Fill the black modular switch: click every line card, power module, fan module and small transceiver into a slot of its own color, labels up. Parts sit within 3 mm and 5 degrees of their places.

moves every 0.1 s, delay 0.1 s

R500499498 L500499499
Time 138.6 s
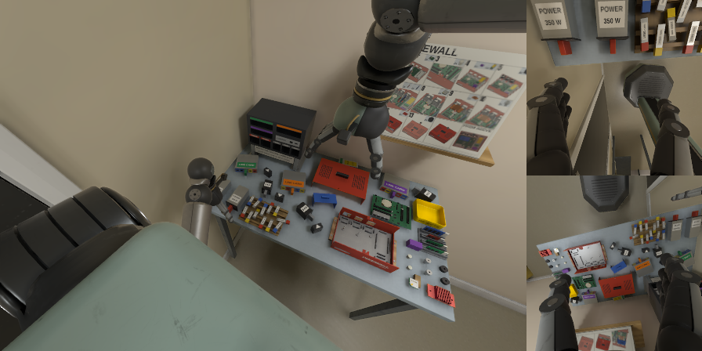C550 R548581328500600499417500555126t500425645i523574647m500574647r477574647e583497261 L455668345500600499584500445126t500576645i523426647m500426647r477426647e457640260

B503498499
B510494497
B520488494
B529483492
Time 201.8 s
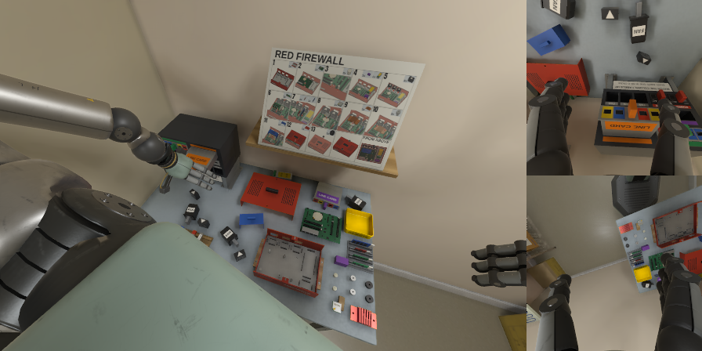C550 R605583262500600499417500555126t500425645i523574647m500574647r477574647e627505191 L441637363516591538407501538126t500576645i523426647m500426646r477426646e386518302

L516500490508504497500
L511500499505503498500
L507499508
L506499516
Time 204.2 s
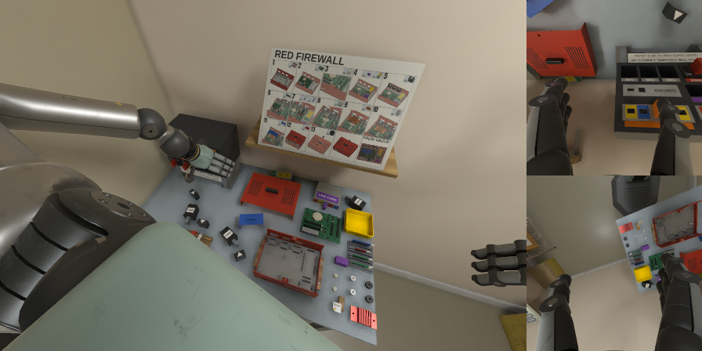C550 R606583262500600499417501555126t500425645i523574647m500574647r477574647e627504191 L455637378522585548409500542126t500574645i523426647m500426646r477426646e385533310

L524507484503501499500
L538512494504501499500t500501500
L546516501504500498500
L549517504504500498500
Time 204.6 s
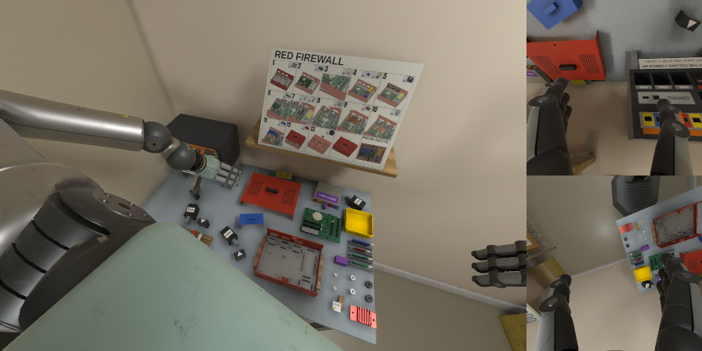C550 R605583262500600500417500555126t500425645i523574647m500574647r477574647e627505192 L467641372525582552410499544126t500575645i523426647m500426646r477426646e386546318

L551516503504500498500
L552515500505500498500
L550514499505499498500
L551515499505500498500e533555514
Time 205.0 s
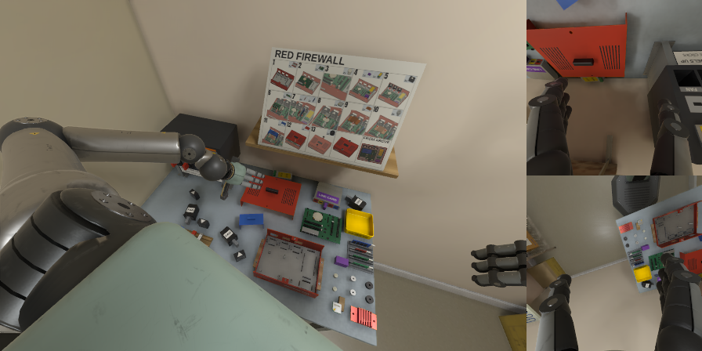C550 R605583262500600499417501555126t500425645i523574647m500574647r477574647e626504190 L486648373527578556410500543126t500576645i523426647m500426646r477426646e392568323

L551515501505500497500
L551515502505499497500
L550516502505499498500
L551515502505500498500
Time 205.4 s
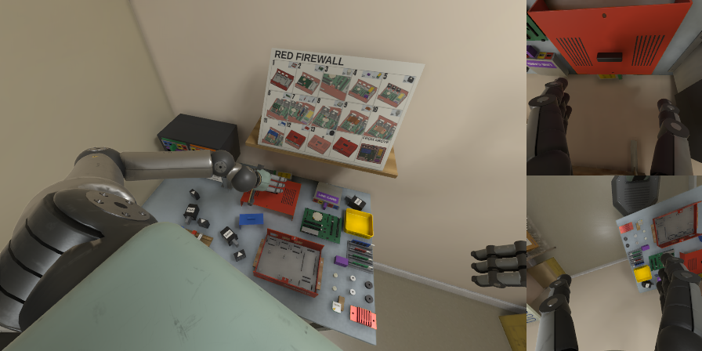C550 R605583262500600500417500555126t500425645i523574647m500574647r477574647e626505191 L508655374529574561409500542126t500576645i523426647m500426646r477426646e407590328

L550515501505500497500
L550515501505500497500e543516512
L548515502505500497500
L550515503505500497500
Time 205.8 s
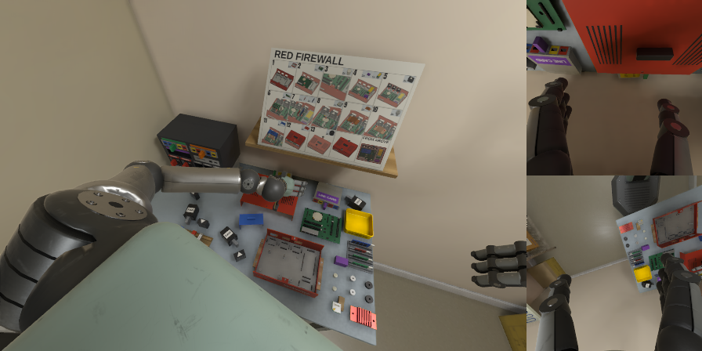C550 R605583262500600499417501555126t500425645i523574647m500574647r477574647e626505191 L530662375530569566409500541126t500576645i523426647m500426646r477426646e425602332

L550515503505500497500
L550515503505500497500
L549515503505499497500
L549515502505499498500
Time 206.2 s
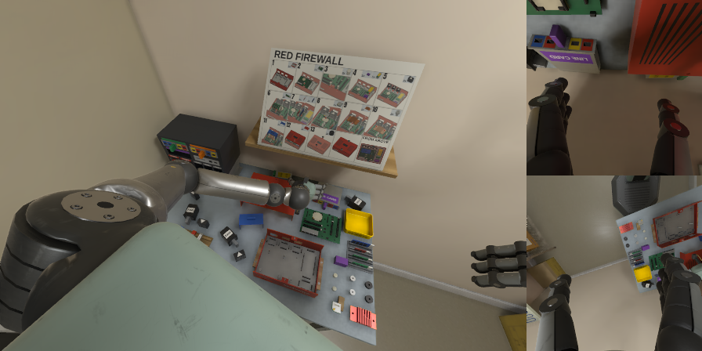C550 R605583262500600499417500555126t500425645i523574647m500574647r477574647e626505191 L552669377532563571409501541126t500576645i523426647m500426646r477426646e446606335

L548514502505500498500
L541514501
L530515501499500499500
L518516501493500501500
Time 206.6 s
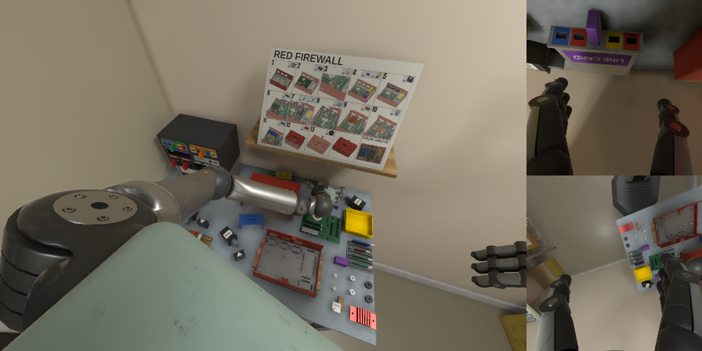C550 R605583261500600500417500555126t500425645i523574647m500574647r477574647e626505191 L573675378533558575408500540126t500576645i523426647m500426646r477426646e469609332

L506517502489500503500
L500514501490500503500
L498510500492500502500
L498505500495500501500
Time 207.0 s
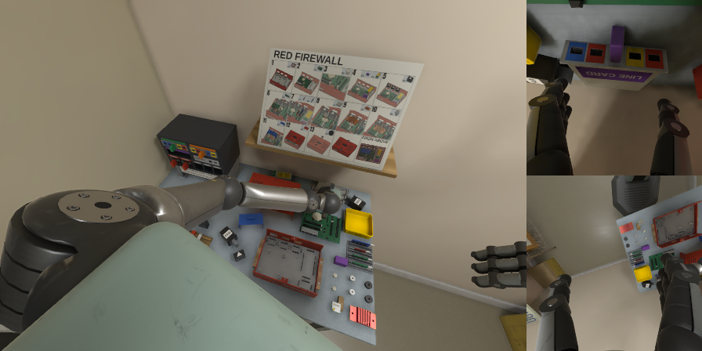C550 R605583261500600500417500555126t500425645i523574647m500574647r477574647e626505191 L578683379531567567408502540126t500576645i523426647m500426646r477426646e475613327

L499502500
L499500499499500500500
hold
hold
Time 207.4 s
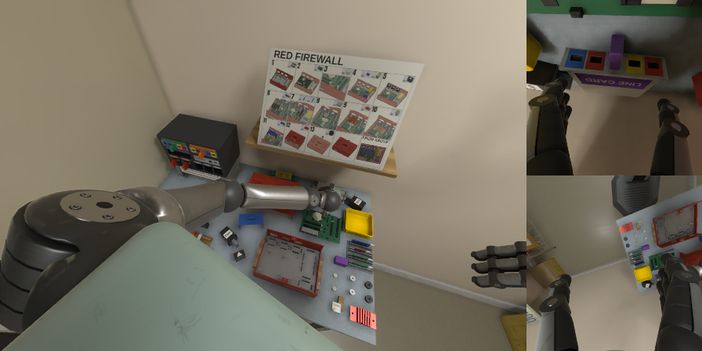C550 R605583261500600500417500555126t500425645i523574647m500574647r477574647e626505191 L578685379530571564408503540126t500576645i523426647m500426646r477426646e475614326

hold
hold
L499499500
L498499501
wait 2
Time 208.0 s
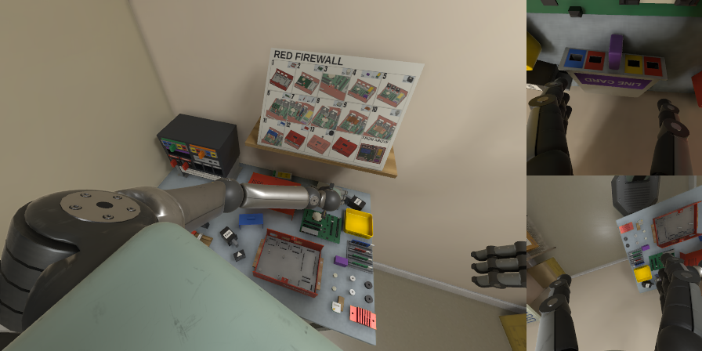C550 R605583261500600500417500555126t500425645i523574647m500574647r477574647e626505191 L578685379530571564408503539126t500576645i523426647m500426646r477426646e475614326

hold
L499499501497500501500
L500500503494500502500
L501502504493500502500
L501504504492500503500
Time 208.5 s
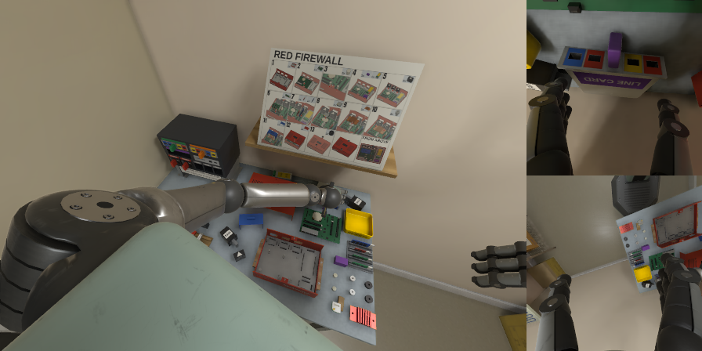C550 R605583261500600500417500555126t500425645i523574647m500574647r477574647e626505191 L578685380529574561408504539126t500576645i523426647m500426646r477426646e476614326

L500508502492500503500
L500512501493500502500
L499514501494500502500
L499511501495500501500
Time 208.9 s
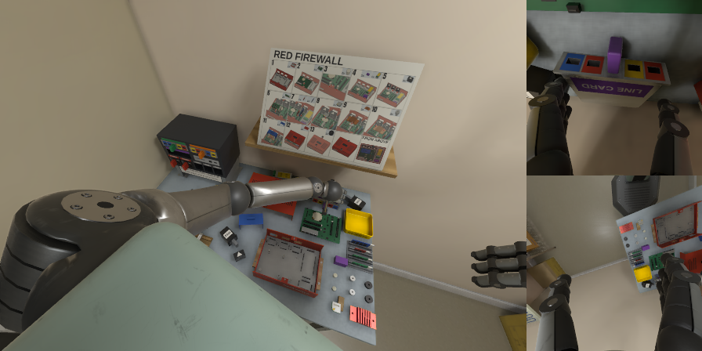C550 R605583261500600500417500555126t500425645i523574647m500574647r477574647e626505191 L578689381526581552408504539126t500576645i523426647m500426646r477426646e481614324

L498507500496500501500
hold
L498501500
Li500503501
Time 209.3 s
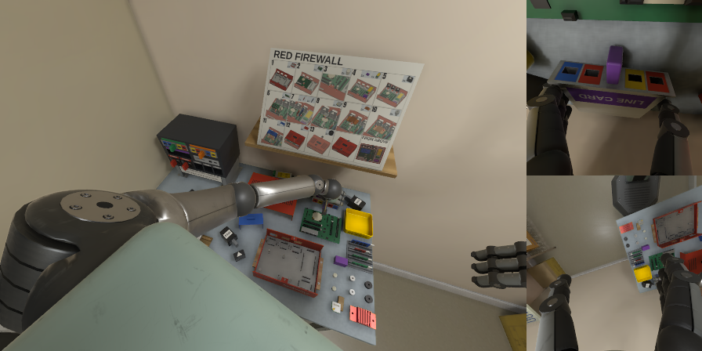C550 R605583261500600500417500555126t500425645i523574647m500574647r477574647e626505191 L578693381525585547408505539126t500576645i523424646m500426646r477426646e484614323

hold
Li500504501
R498499500 Lt500498500i500503501m500502500r500503500
Lt500495500i500502501m500505500r500506500
L499499499m500505500
Lt500496500m500500501r500505500
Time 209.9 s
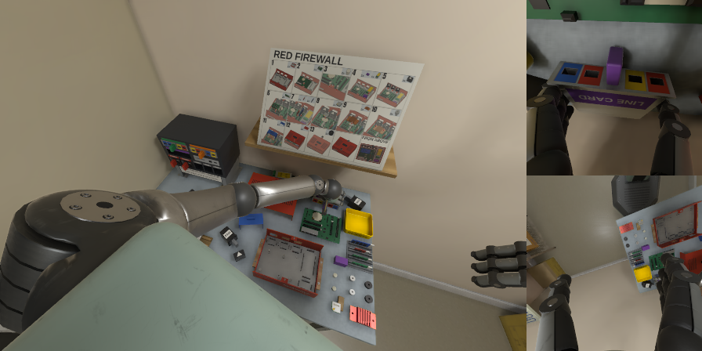C550 R605583261500600500417500555126t500425645i523574647m500574647r477574647e626505191 L579693381525585547408505539126t500572645i523424646m500428646r477431647e485614323

Lt500497500m500499500r500505500
Lt500497500r500505500
Lt500497500r500505500
Lr500505500
Lt500498499r500505500
Lt500498499r500506500
Lr500506500
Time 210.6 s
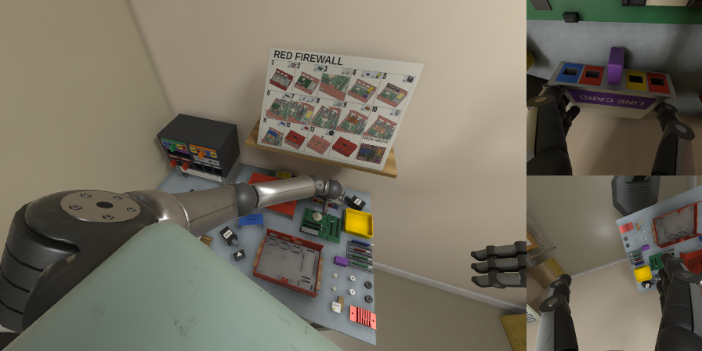C550 R605583261500600500417500555126t500425645i523574647m500574647r477574647e626505191 L579693381525585547408505539120t500566645i523425646m500428646r477440646e485614323

Lt500498500r500501500
Lt500498500
hold
Lt500498500
Lt500496502i500505502m500504501r500506501
Lt500482503i500513504m500512503r500513501
Lt500468503i500520506m500519505r500521502
Lt500465501i500520506m500519505r500523502
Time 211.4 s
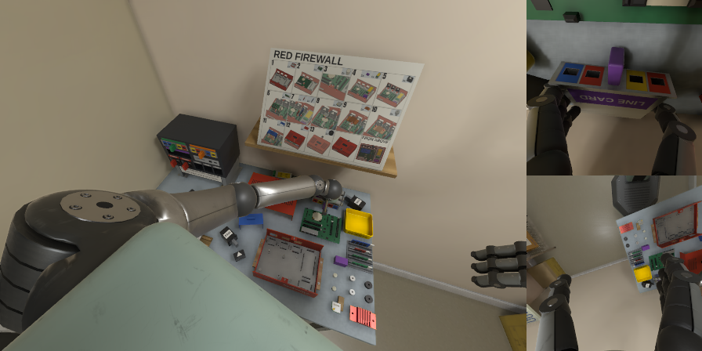C550 R605583261500600500417500555126t500425645i523574647m500574647r477574647e626505191 L579693381524585547408505539114t500563646i523428647m500431647r477441646e485614323

Lt500464500i500518505m500518504r500523501
L498498500i500516504
L498490500503500499500
L497480500506501497500
L497472498510501496500
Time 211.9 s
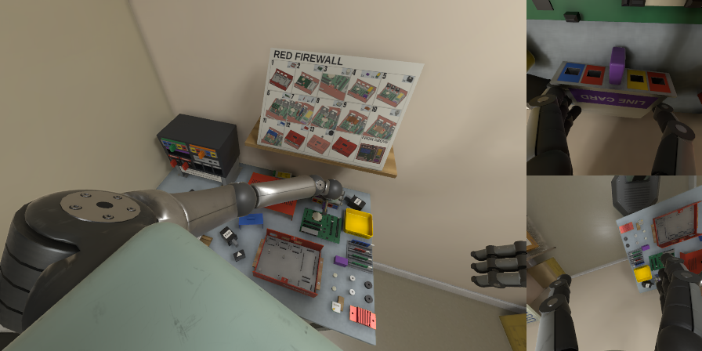C550 R605583261500600499417500555126t500425645i523574647m500574647r477574647e626505191 L578692381524584548408504539113t500563646i523431648m500432648r477441647e484614323

R497498498500500500500 L496468497512500496500e480495513
L492468494512500496500
L483471494510500496500
R499500500 L470477490507500498500
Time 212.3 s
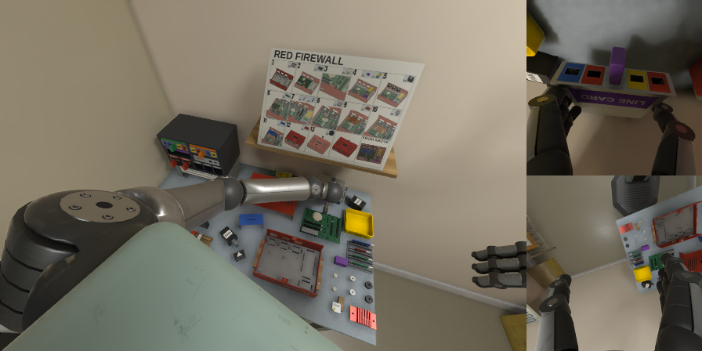C550 R605583261500600499417500555126t500425645i523574647m500574647r477574647e626505190 L577679380529574561408503540113t500563646i523431648m500432648r477441647e474613328

L458479489504500500500
L451480489503499500500
L449481490503499500500
L448484490502499501500
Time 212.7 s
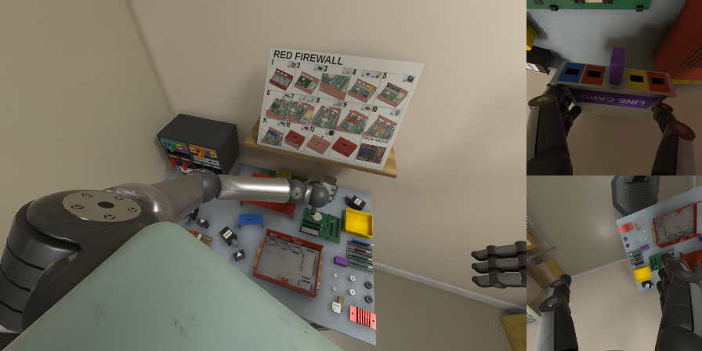C550 R605583261500600499417500555126t500425645i523574647m500574647r477574647e626505190 L561669376530568567408501540113t500563646i523431648m500432648r477441647e455611332

L449486492502499501500
L448487493502498501500
L448489493
L447491494501498500500
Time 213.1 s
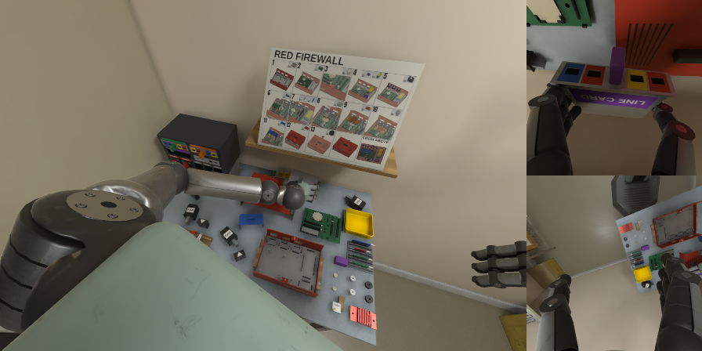C550 R605583261500600499417500555126t500425645i523574647m500574647r477574647e626505191 L539663372528566569408499538113t500563646i523431648m500432648r477441647e435604334

L447492494502498500500i500513504r500523501
L445493494501498501500
L446493495
L447495494500499501500e466469493
